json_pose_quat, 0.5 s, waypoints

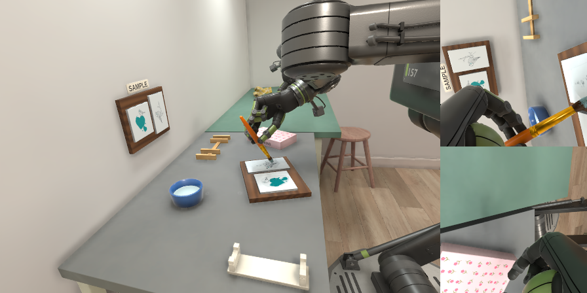R 362 -342 120, 50 64 -58, -71 -8 -70, 8, tips 15 30 125, 16 63 125, 7 44 75, -10 40 66, -22 39 59. L 450 -6 124, 43 70 -57, -85 52 0, 8, tips 16 -34 124, 25 -56 125, 6 -58 125, -10 -43 56, -22 -42 51. Base. Camera 433 568 341, 18 -91 -38, -98 -15 -11
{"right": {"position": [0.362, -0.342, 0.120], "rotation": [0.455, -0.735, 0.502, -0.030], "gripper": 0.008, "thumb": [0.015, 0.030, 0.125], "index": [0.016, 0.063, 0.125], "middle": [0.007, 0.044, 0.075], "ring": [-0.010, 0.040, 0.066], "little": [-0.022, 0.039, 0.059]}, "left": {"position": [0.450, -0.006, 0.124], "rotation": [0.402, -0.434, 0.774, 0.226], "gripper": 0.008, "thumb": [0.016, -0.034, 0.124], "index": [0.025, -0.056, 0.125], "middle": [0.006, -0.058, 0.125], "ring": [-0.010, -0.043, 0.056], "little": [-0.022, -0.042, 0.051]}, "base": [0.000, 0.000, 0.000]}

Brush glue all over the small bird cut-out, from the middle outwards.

{"right": {"position": [0.362, -0.342, 0.119], "rotation": [0.454, -0.735, 0.503, -0.029], "thumb": [0.015, 0.030, 0.124], "index": [0.015, 0.064, 0.125], "middle": [0.006, 0.044, 0.075], "little": [-0.021, 0.039, 0.059]}, "left": {"position": [0.456, 0.000, 0.112], "rotation": [0.401, -0.434, 0.774, 0.227], "gripper": 0.000, "thumb": [0.018, -0.051, 0.119], "index": [0.022, -0.048, 0.122], "middle": [0.006, -0.050, 0.121]}}
